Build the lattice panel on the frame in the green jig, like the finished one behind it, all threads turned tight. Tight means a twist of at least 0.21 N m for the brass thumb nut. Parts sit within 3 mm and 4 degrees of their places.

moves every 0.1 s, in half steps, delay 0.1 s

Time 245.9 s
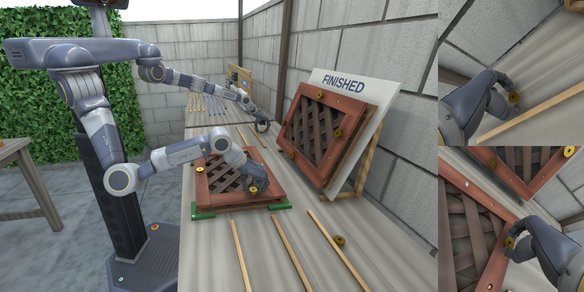C526 R526617405500600500599500512022t515528624i524565625m506565625r490543556l478542551e427587383 L566630576500600500401500488040t515481624i523426625m507426625r490460566l478461559e466551570

hold
hold
Rt500512497m500493498 Lt500492500i500508500m500508500
R499500498500506500500 Lt500498500i500501500m499500500
R499502498500534500500 Lt500493500i500503500m500502500r500500499l501499499
R497502499500564500500t500512497i499496499m500494498 Lt500497500i500505500m500504500r501500500l501500500
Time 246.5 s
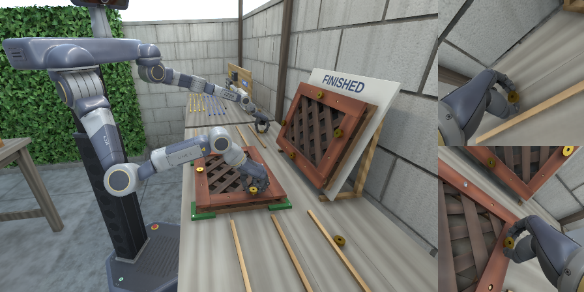C526 R526617404500600500600500507022t515528624i524565625m506565625r490543556l478542551e427587384 L566631575500600500401500488032t515477624i524430625m506429625r490460566l478461559e466552570

R497500497500578500500t500511497e518502527 Li500505500m500504500
R497500497500580500500t500510497i499497499m500495498 Lt500497500i500505500m500504500r500500501l500500501
R499502498500580500500 Li500501500m500504500
R499500498500580500500t500509498 Lt500498500i500502500m500501500
R497500497500580500500t500513497i499496499m500494498 Lt500493499i499505499m500502499r500500498l500500498
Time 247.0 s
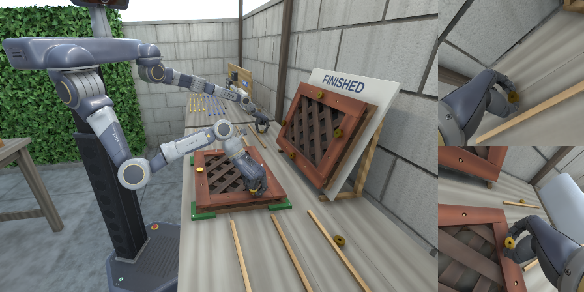C526 R526617405500600500579500438022t515527624i524564625m506565625r490543556l478542551e433588392 L566631575500600500401500488025t515474624i524434626m506434625r490460566l479461560e466552570

R497500497500574500500t501514497i499495499m500493498 L497498499t501489497i499507498m500503498r500500497l501500497
R497500499500546500500t501515496 Lt501492498i499505499m500503499
R497500499500516500500 Lt501491498i499507498m500504499r500500497l501499497
R497500497t501513497 Lr500500497
Rt501512497m500494498 Ll500500498
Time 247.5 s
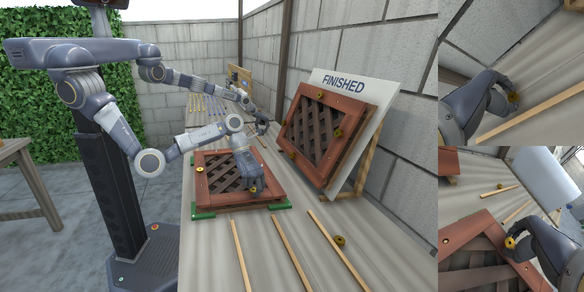C526 R526617405500600500545500411022t515528624i524565625m506565625r490543556l478542551e442583399 L566631576500600500401500488023t515472624i523435626m506434625r490460562l479460556e466552570

Rt501508498i499497499m500495498 Lr500500497l500500498
R499502494t500503500i500499500m500499500
R504502490t500499500i500501500m500501500 Li500506499r500499497l500499498
R523502484500498500500t500499500i500503500m500503500
R543502478500494500500t500499499i500505500m500505500e530472494
R541500468500492500500t502502499i500505500m500505500 Lt502491498i499506498r500499498l500499498
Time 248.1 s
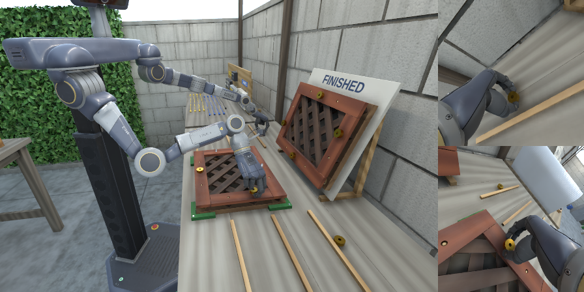C526 R528617403500600500546500411031t513520625i523565625m506566625r490543556l478542551e443582399 L565631576500600500401500488022t515472624i524435626m507435625r490459558l479460553e466552570

R524500459499494498500t501503499i500507500m500507500r500498503l500498503
R497498462499494498500t498504499r500498506l500499503
R474498470500492500500i500504500r500499504l500499504 Lt502490498r499499499
R457498486500492500500t495501499r500500502
R450500504500490500500t492497500r500500502l501498504
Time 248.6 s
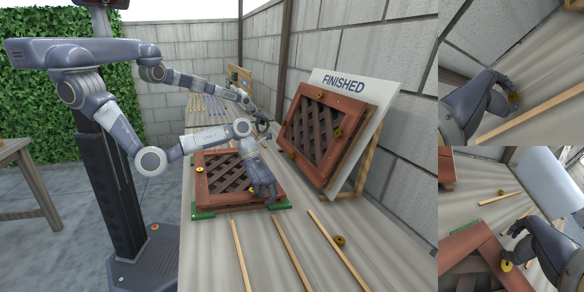C526 R533617395500600500551500414036t521523624i524574625m506574625r490541561l478541554e444581395 L566631575500600500401500488022t515473624i524435625m507435624r490458556l478459551e466552570

R461502525500490500500t492491501
R479502537500492500500t495488501r500500502l501499503
R506502539500492500500t499489501r500500502
R528500530500492500500r500500502
R541498511502492499500t502497501r500500502l500500501
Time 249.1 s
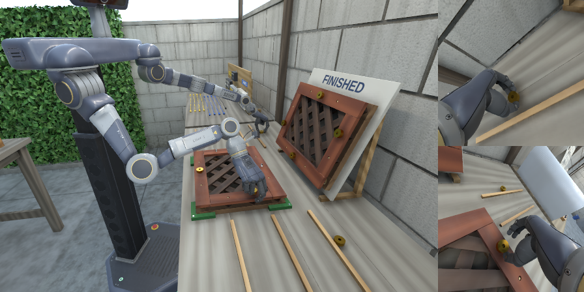C526 R526618400500600500557500418042t511517624i524574625m506574625r490541563l479539559e439585395 L565631576500600500401500488022t516472624i524435625m507435624r490458556l478459551e466552570

R543498493502492499500t503501501
R531498476500492500500t503505500r500499501
R513498464499494498500t503509500
R489498463499494498500t501511500
R467498468500492500500t497511499
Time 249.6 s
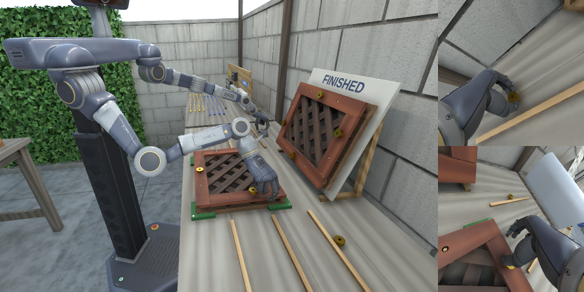C526 R535618399500600500563500422048t518511625i524574625m506574625r490540566l478539560e444581395 L566631576500600500401500488022t516472624i524435625m507435624r490458556l478459551e466552570

R454500483500492500500t492508499e463522479
R448504500501492502500t489500500
R462504523501492502500t489493501
R481504538500492500500t493488502
R508502540500492500500t498486502
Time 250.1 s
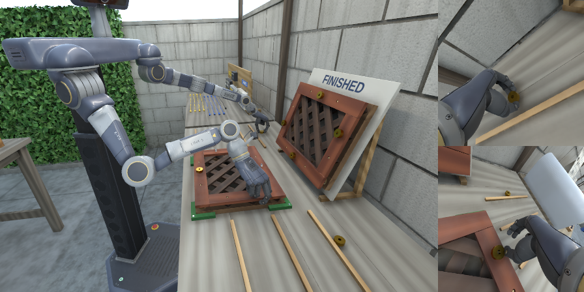C526 R527617397500600500567500426029t513531623i524574625m506574625r490540566l478539560e436586392 L566630575500600500401500488022t516472624i524435625m507435624r490458556l478459551e466552570

R531502532500492500500t502487501
R543500514500492500500t508493501
R543498495502492499500t511500501
R530498474501494497500t512509501
R510498461499494498500t507514500
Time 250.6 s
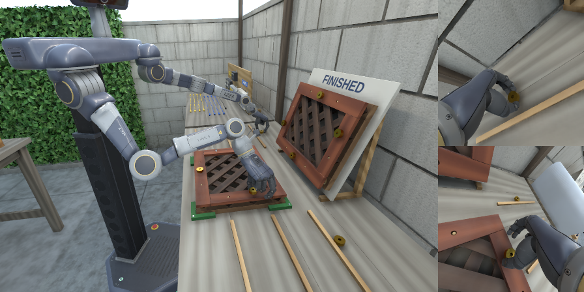C526 R534618403499600500573501431055t511505624i524574625m506574625r490540566l478539560e442582394 L565631576500600500401500488022t516472624i524435625m507435624r490458556l478459551e466552570

R484498461499494498500t502515500
R463498468500492500500t496513499
R453500485500492500500
R452502505500492500500t491498500
R467504525501492502500t490491502
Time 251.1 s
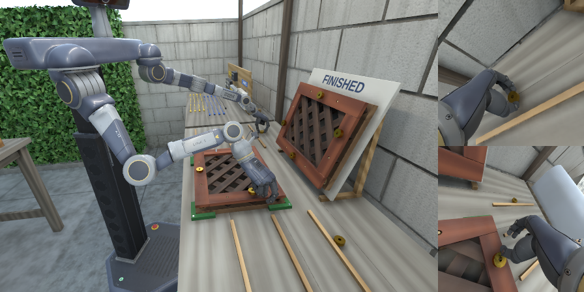C526 R531617396501600500576500436028t523531622i524574625m506574625r490540566l478539560e436585391 L566631575500600500401500488022t516472624i524435625m507435624r490458556l478459551e466551570

R487504540501492502500t492485503
R512504543500492500500t497482503
R531504537500490500500t503481503
R542502517500492500500t509487502 Lt502489497i498507498m500502500r500499500
R542498497502494499500t515498502e532474493
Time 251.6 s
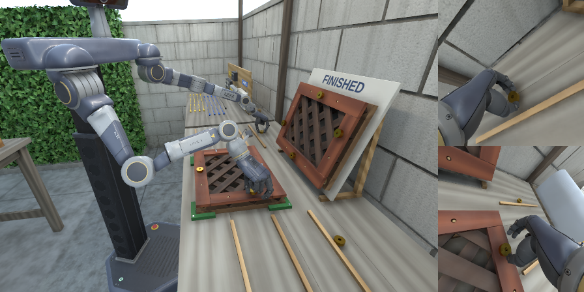C526 R530618403499600500581500441046t501513623i524574625m506574625r490540566l478539560e437585392 L565630575500600500401500488022t516472624i524435625m507435624r490458556l478459551e466552570

R527498478501494497500t515510502
R507498460499494498500t509517501
R478498459499492498500t502519500 Lt502488497i499508498m500503499
R460498467500492500500t497517499 Lt502490497i499507498
R453500485500492500500t490512499
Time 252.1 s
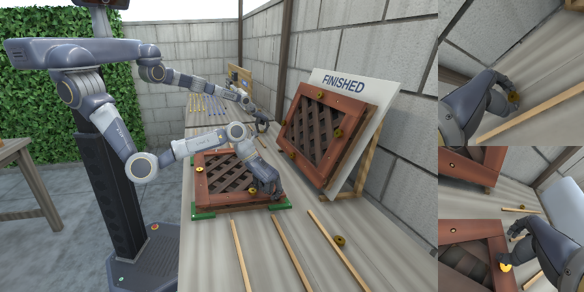C526 R535617400500600500585500447046t529513625i524574625m506574625r490540566l478539560e438583390 L566631576500600500401500488022t516472624i523435625m507435625r490457556l478459551e466552570

R454502500498492501500t485502500 Lt501491498
R470504521499492503500t483491502 Lm500502500
R484506535499492503500t483481504
R490508528t485475505
Rt487469505
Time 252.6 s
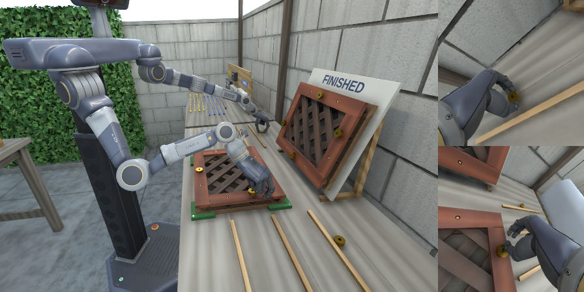C526 R530616401501600500587499451017t519542618i524574625m506574625r490540566l478539560e433587390 L566631575500600500401500488022t516472624i523435625m507435625r490457556l478459551e466552570

R488512503502498504500t489464505
Rt490461504 Lt501489497
Rt493462503
R489516500t496465501
R491502499501500502500t497466501 Lt501490498
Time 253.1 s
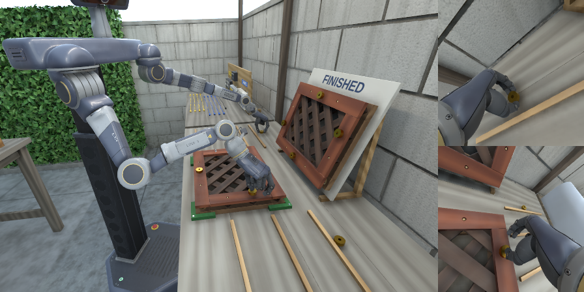C526 R530615403502600500588499453032t511527622i524574625m506574625r490540566l478539560e434587390 L566631576500600500401500488022t516472624i523435625m507435625r490457556l478459551e466552570

R491490499500500500500t499466500
R491484504t500468499 Lt501488497i499508498m500503498
R493482503t504500500 Lt501490498i499507499m500503499
R484490504501500502500t505520502
R475498508t505524501
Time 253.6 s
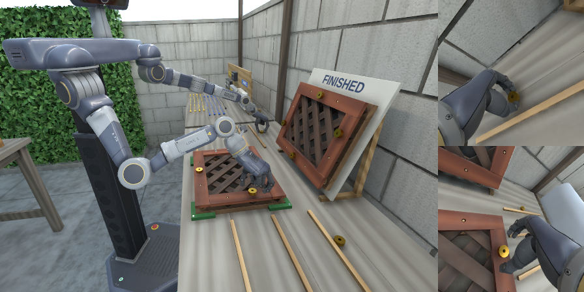C526 R529612403502600500588498453065t510494623i524574625m506574625r490540566l478539560e434586390 L565631576500600500401500488022t515472624i523435626m507435625r490457556l478459551e466552570

R481504506501500502500t503517500 Lt501491498i499506498m500502499
R490510502 Lt501492498
R497516499 Lt501493498i500505498m500501499
R497522499 Ll500500501
R497520499 Lt501491498i499506499m500502500
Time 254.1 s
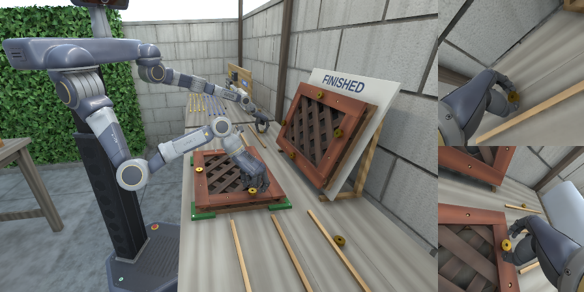C526 R526614405500600500588500453041t515519624i524574625m506574625r490540566l478539560e432588391 L566631576500600500401500488023t515472624i523435626m507435625r490457556l478459551e466552570

R497514497
Lm500503499l501500500
Lt502491498i499507498
hold
hold
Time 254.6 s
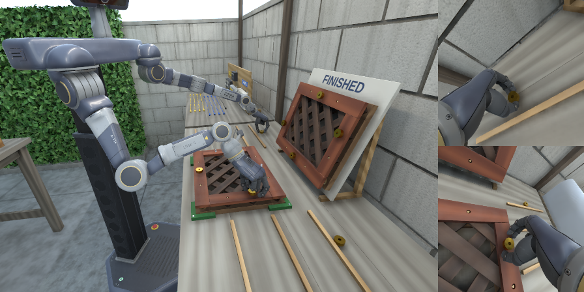C526 R526618404500600500588500453040t515519624i524574625m506574625r490540566l478539560e431589391 L566631576500600500401500488022t515472624i523435626m507435625r490457556l478458551e466552570

R508500494e509490492
R518500492
R529498501500494500500
R538498512499488498500
R541498504499488498500t501507500
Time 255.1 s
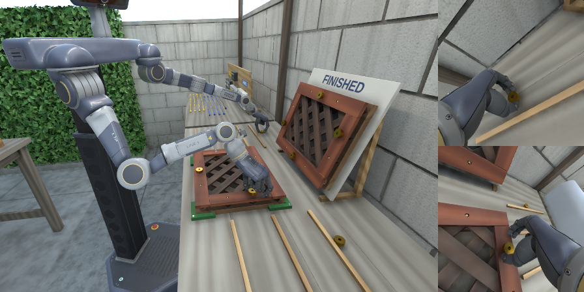C526 R530618404499600500589501454046t514513625i524574625m506574625r490540566l478539560e434586390 L565631575500600500401500488022t516472624i524435626m507435625r490457556l478458551e466552570

R535498490500488500500t500509499
R520498474500486500500t499509499
R499500468501486497500
R480498469501486497500t499501500
R466498475500486500500t499497501
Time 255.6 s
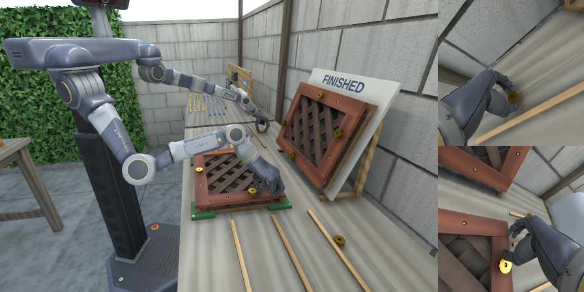C526 R537618401500600500594500466036t516523624i524574625m506574625r490540566l478539560e438583388 L566631575500600500401500488022t516472624i524435626m507435625r490457556l478458551e466552570

R461500490500486500500t497493501
R460502508500488500500t497490501
R470504528501486502500t499488501
R489502540501486502500t501488501
R510500544500486500500t505492501
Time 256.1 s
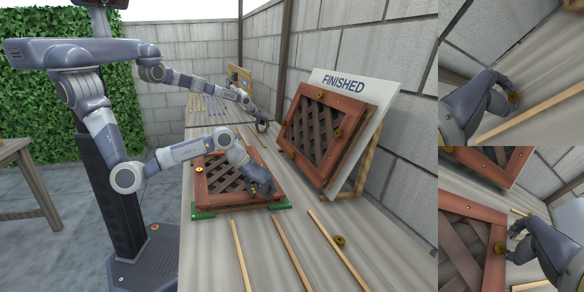C526 R529618400500600500598500478038t510521624i524574625m506574625r490540566l478539560e430587387 L566631575500600500401500488022t516472624i524435626m507435625r490457556l478458551e466552570

R526498541500486500500t507498501
R535498526502486499500t509504501e535476496
R537498506502488499500t506510500
R525500483500488500500t502511500
R510496472499484498500t499509499
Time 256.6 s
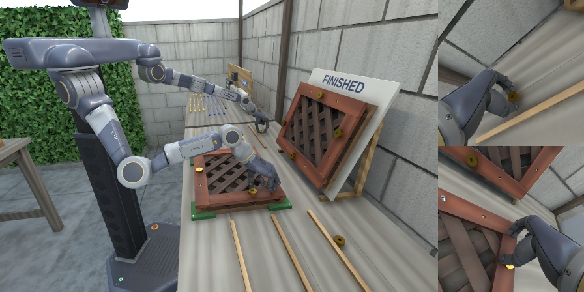C526 R536618408499600500600501491047t519512625i524574625m506574625r490540566l478539560e436583387 L566631576500600500401500488022t516472624i524435626m507435625r490457556l478458551e466552570

R497486473501476497500t498506500
R489478479502468499500t496503500
R474474489500478500500t496501500
R456478495t497498500
R448490505
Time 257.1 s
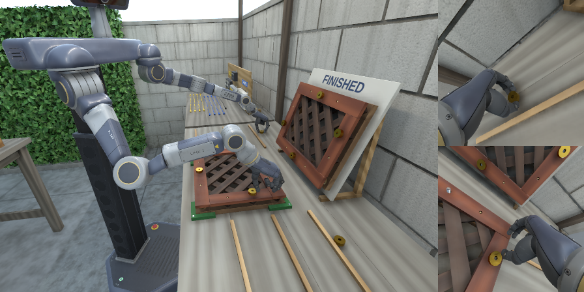C526 R535614402500600500599500512037t516522624i524574625m506574625r490540566l478539560e435582382 L566631575500600500401500488022t516472624i524435626m507435625r490457556l478458551e466552570

R453502511t500497500
R470516511
R487526505
R496522502
R500514500
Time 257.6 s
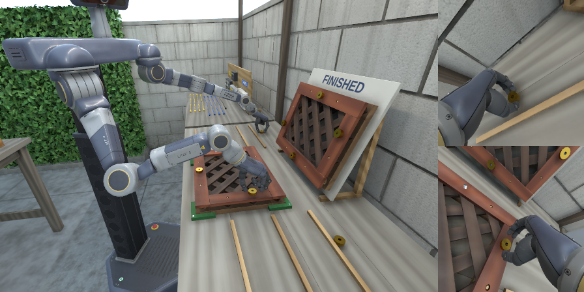C526 R526616404500600500599500512040t515519624i524574625m506574625r490540566l478539560e427587383 L566631576500600500401500488022t516472624i524435626m507435625r490457556l478458551e466552570

hold
hold
hold
R496498500t500505500i500495500m500495500
R496500500502498499500
Rt500505500i500495500m500495500
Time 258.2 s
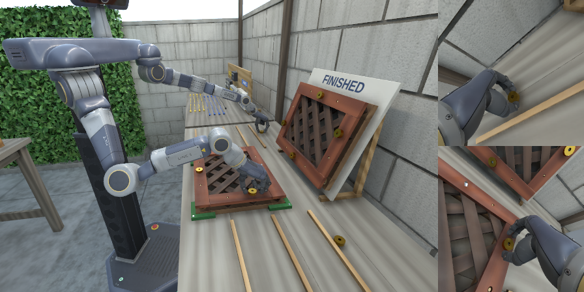C526 R526618405500600500599500512039t515520624i524574625m506574625r490540566l478539560e427588384 L566631576500600500401500488022t516472624i524435626m507435625r490457556l478458551e466552570

R497498497500500500500t500504500i500495500m500495500
Rt500504500i500495500m500495500
R497498499t500504500i500495500m500495500
Rt500499500i500495500m500495500
R497500499500506500500t500501500i500499500m500499500
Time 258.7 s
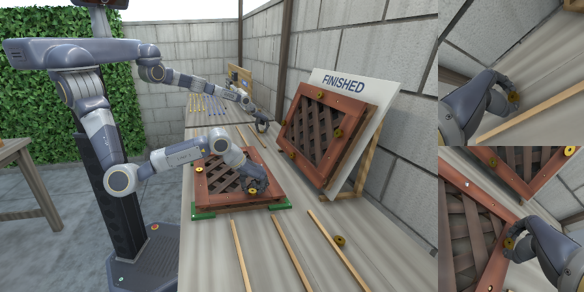C526 R526618404500600500599500512025t515526625i524565625m506566625r490540566l478539560e427588384 L566631575500600500401500488022t516472624i524435626m507435625r490457556l478458551e466552570

R497500499500530500500t501513497i499495499m500495498r500500499l501500499
R497500497500558500500t502526492i498490496m500490495r500500497l501500497e506506519
R497500497500570500500t504533487i498485494m500486493
R497498499500574500500t504531488r500500497l501500497
R497498499500574500500t505528490i498486495m499487495r500500497l501500497
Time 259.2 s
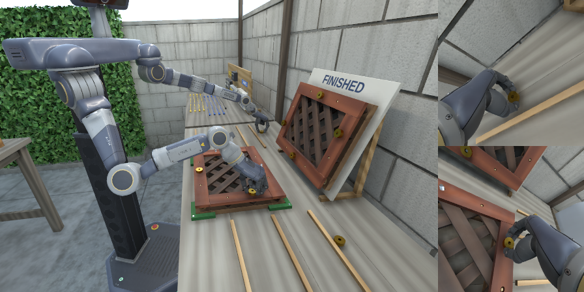C526 R525618404500600500597500476021t514528624i524564625m506564625r490540563l479539557e428589388 L566631576500600500401500488022t516472624i524435626m507435625r490457556l478458551e466552570

R497498499500572500500t505523493i498488497m499489496
R497498499500572500500t507526491i497487496m499487495r500500497l500500498
R497498499500574500500t506522493i498489497m500490496r500500497l500500498e554472529
R497498499500574500500t507521493i498488496l500500498
R497498499500568500500t507523493i498487496m500489496r500501498l500501498
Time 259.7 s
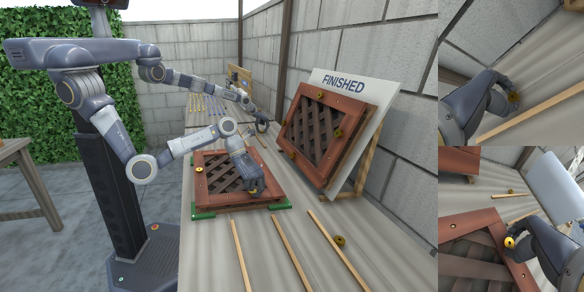C526 R525618404500600500559500419020t513529624i524564625m506564625r491540559l479539554e438586396 L566631576500600500401500488022t516472624i524435626m507435625r490457556l478458551e466552570

R498498501500542500500t508526491i497486496m499487495
Rt509529489i497485495m499486494
R497498499500502500500t510530488i496484494m499484493r499501499l500501499
Rt511530488
Rt509523492i497488496m499488495
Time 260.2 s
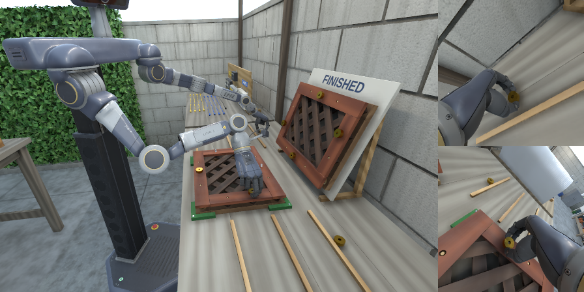C526 R525618404500600500530500405020t511529624i525563625m506564625r490541557l479540552e445582401 L566631575500600500401500488022t516472624i524435626m507435625r490457556l478458551e466552570

Rt503508498i500496499m500496499r501500500
Rt500499500i501501500m500501500l500499501
Rt500498500i501502500m500502500
Rt500497500i500503500m500503500
Rt500496500i500504500m500504500
Rt502493500i499507500m500507500r500498503l501499503
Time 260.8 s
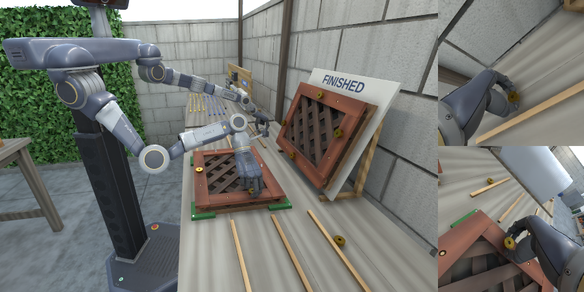C526 R525618405500600500530500404025t511526624i525566626m506567626r491541557l478540552e445581401 L566631576500600500401500488022t516472624i524435626m507435625r490457556l478458551e466552570

R497498499t503495500m500505500r499499506
hold
Rl500501504
R497500499500494500500t501500501r500500502l500500504
R499500498500458500500r500500502l500500503
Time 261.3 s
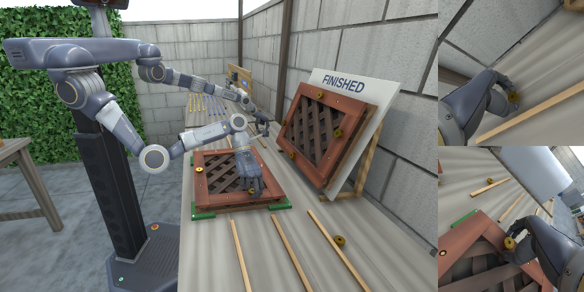C526 R525618405500600500529500404037t514521624i524573626m506573626r490540562l479539556e445581401 L566631576500600500401500488022t516472624i524435626m507435625r490457556l478458551e466552570

R499500498502420499500t501500500r500500502l500500502
R497500497502400499500r500500502e435532449
R497498499500394500500
R497498499499394498500
R497498499501398497500
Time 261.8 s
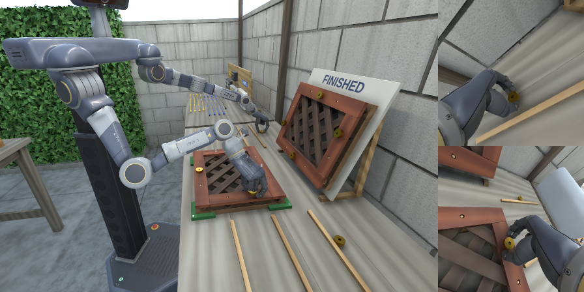C526 R526618405499600500585501448037t515521624i524573626m506573626r490540565l478539559e432588391 L566631575500600500401500488022t516472624i524435626m507435625r490457556l478458551e466552570

R497498499501420497500e484494461
R499498498502446499500
R498500496500470500500
R497500499500486500500
hold
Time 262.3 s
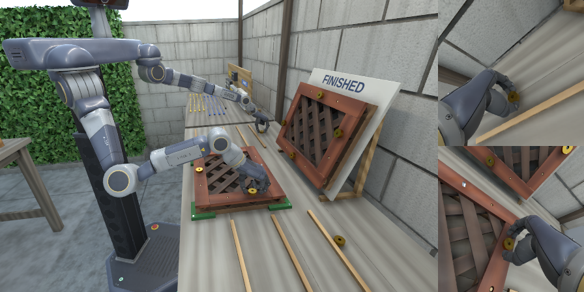C526 R526618405500600500599500510037t515520624i524573626m506573626r490540566l478539559e427588383 L566631575500600500401500488022t516472624i524435626m507435625r490457556l478458551e466552570

hold
R497498497t500503500i500496500m500496500
R495498498t500505500i500494500m500494500
Ri500494500
Rt500504500i500494500m500494500
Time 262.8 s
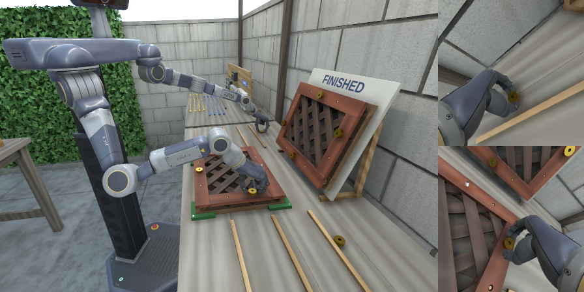C526 R525618405500600500599500512030t515524624i524569626m506568626r490540566l478539559e426588383 L566631576500600500401500488022t516472624i524435626m507435625r490457556l478458551e466552570

Rt500504500i500494500m500494500
Ri500494499m500494499
Rt500499500i500496500m500500499
R497500497502506499500t501513497i498493498m500493497r500501499l500500499
R497500497500532500500t503526491i497487496m500486494r500500497l500500497
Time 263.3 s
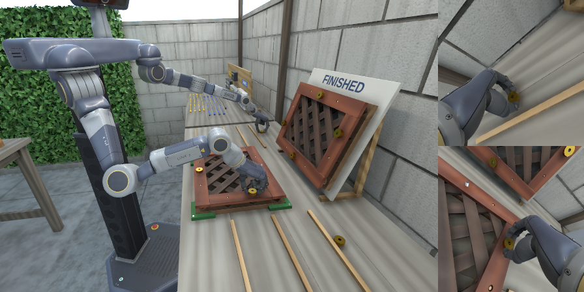C526 R525618405500600500599500511024t515526624i525563626m506565626r490540566l478539559e426588383 L566631576500600500401500488022t516472624i524435626m507435625r490457556l478458551e466552570

R497500497500562500500t503528490i497487495m500485494l501500497
R496500495500576500500t504524491m499486494r500500497
R495498493500578500500t507527490i498487495m499483493r500500497l501501498
R494500492500578500500t509530488i498486494m498481491l501501498
R492498492499574503500t510532486i497484493m498478490r500500497l500500498
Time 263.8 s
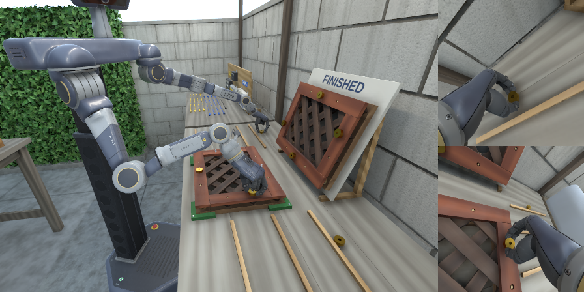C526 R526618405501600501589500454019t510529623i524561625m507566626r490540561l479540556e429590390 L566631576500600500401500488022t516472624i524435626m507435625r490457556l478458551e466552570

R493498494499548503500t511533486i496485494r500500497l500500498
Rt512531487i495483494l500500498
Rt514531487m502480491r500501498l500501498 Lt501489497l500500499
Lt501490498m499502500
Rt511524491i496487495m501485494
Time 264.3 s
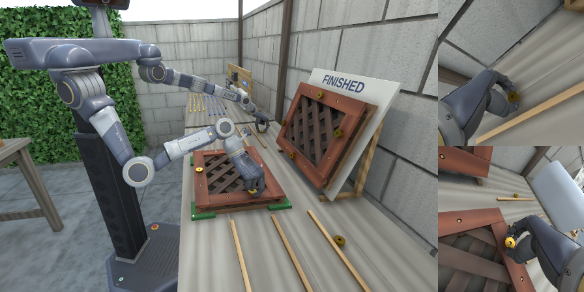C526 R526618405501600500573500431018t510530623i525561625m504565626r491540558l479541553e434588395 L566631576500600500401500488022t515472624i524435626m507435625r490457556l478458551e466552570

Rt503509498i498495498m499494498
Rt499500500i499500500m499500500r500499501l500499501
Rt499498500i500502500m499502500 Lt501491498i499506499
Rt500497500i500503500m499503500 Lt501492498m500501500
R493500494500502500500t500496499i499503499m499504499 Li500505499
Rt503492500i499508499m501506499r500500502l500500502 Lt501493498l500500501
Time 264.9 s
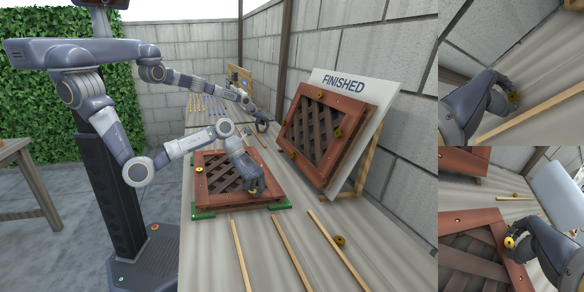C526 R525618404500600500572500431023t509528623i526566626m503567626r491540558l478540553e434588394 L566631576500600500401500488022t515472624i524435626m506435626r490457556l478458551e466552570

Rt505494501i498509499m502505500r499501505l500500503 Lt501494498r500500501
Ri498506500m503503500l500500503 Ll501500502
Rt503499501i499501500r500500503l500500503 Lr500501501
R499498498500494500500r500500502e502494490 Lt502491498i499506498m501502499
R500498500500466500500t501500500r500500502 Lt502490498i498507498m500503499r500500499l500500499
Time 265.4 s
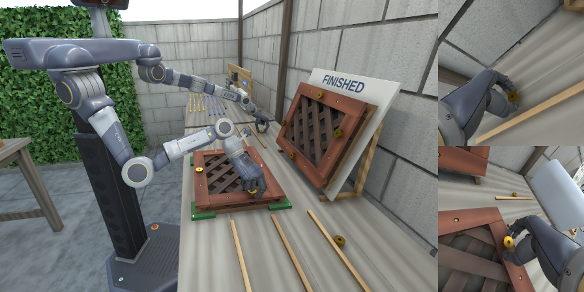C526 R525618404500600500572500430038t513521624i524574625m506573625r490540563l478540557e434588394 L566631575500600500401500488022t515472624i524435626m506434626r490457557l478459552e466552570

R501498502500434500500t501500500r500500502l501500501 Lt502489498
R498500501500416500500r500500502 Lt502488498i498508498m500504499
R497498499502412499500l500500501 Lt502488497i499508498
R499498498502426499500 Lt502489497
R498498496501444497500l500499501 Lt502492498i499506498m500502499
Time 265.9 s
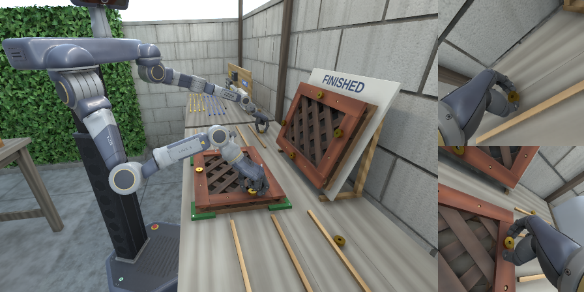C526 R525618405500600500599500483037t515521624i524573625m506573625r490540566l479540558e427589388 L566631575500600500401500488022t515472624i524435626m506435626r490457556l478459551e466552570

R497498499499466498500e500490478 Lt501494498m500501499
R497498499500484500500 Lt501494499i499505499r500500501l501500501
Lt501493499i499506499
Lt502490498i499507499m500502500
Li499507498m500503499r500500499l500500499
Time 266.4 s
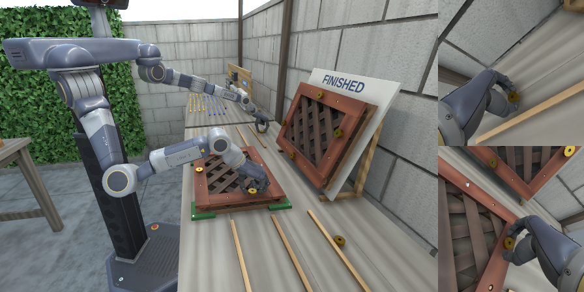C526 R525618405500600500599500512037t515521624i524573625m506573625r490540566l478539559e426588383 L566631575500600500401500488023t515473624i524435626m506435625r490457557l478459552e466552570

hold
Rt500504500i500497500m500496500 Lt501493498i499506498m500501499
R497500497i500496500m500495500 Lt501494499i499505499l500500501
Rt500504500 Lr500500501
Rt500504500i500496500m500495500 Lt501492498i499506499m500502500l501500501
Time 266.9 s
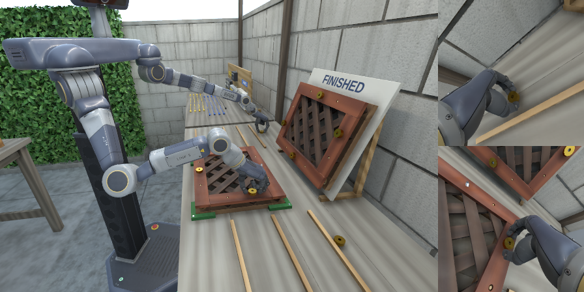C526 R525618404500600500599500512032t515523624i524571625m506570625r490540566l478539559e426588383 L566631576500600500401500488022t515473624i524435626m506435625r490458556l478459551e466552570

Ri500496500m500495500 Lt501491498
Rt500503500m500495500
Rt500504500i500496500m501500500 Lt502493498
Rt500499500i500501500m500499499 Lt502494498i499505498m500501499
R497500499500506500500t501510497i499497499m500494497r500500499l501500499 Lt501495499r500500501
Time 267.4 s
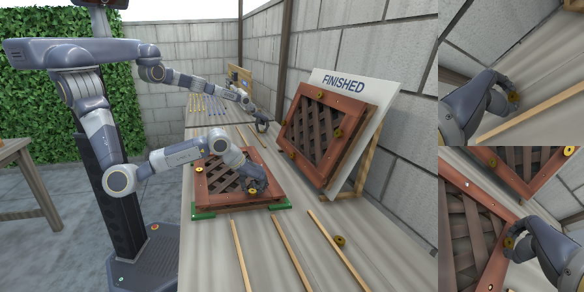C526 R525618404500600500599500512024t515527624i524566625m506566626r490540566l478539559e426588383 L566631575500600500401500488022t515472624i524435626m506435626r490458557l479459552e466552570

R497500499500532500500t502519494i498492498m499489496r500500497l501500497 Lt501494499l500501501
R497498497500562500500t502519494 Lt501491498i499507498m500502499
R497498499500576500500t503519494i499491497r500500497l501500497 Lt501489497r500500499l500500499
R499498498500578500500t505521493i499490497m500488496r500500497l501500497 Lm500503499
R497498497500578500500t509524492i498489497m500487495 Lr500499498
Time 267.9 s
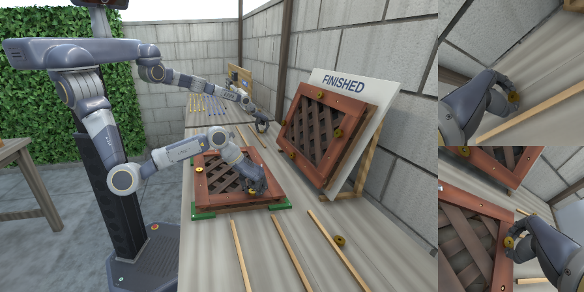C526 R525618404500600501596500473021t511529623i524565625m506565625r490540563l479539556e427589388 L566631575500600500401500488022t515472624i523435625m506435625r490458558l478459553e466552570

R497498499500574500500t512525491m500486494r500500497l500500498 Lt502490498l500499499
R497496499498546501500i497488496r500500497l500500498
R500496504499516498500t513524491i498487495m500492496
R501496502t512522492i497485495m500495498r500501498l500501498
hold
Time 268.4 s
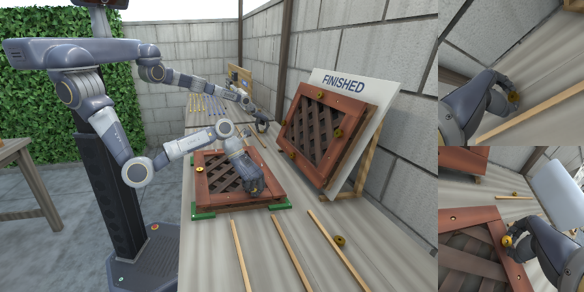C526 R525618404500600500572500430014t510533622i525566625m506557622r491540559l479539553e434588394 L566631575500600500401500488022t515472624i524435625m506435625r490457556l478458551e466552570

Rt509517495i497488497m500499500
Rt503506499i500496499m500499500r500499500l500500501
Rt500499500i501500500m500501500r500499501l500499501
Rt500498500i501502500m500502500
Rt500498500i500503500m500503500
Rt501497500i500504500m500505500
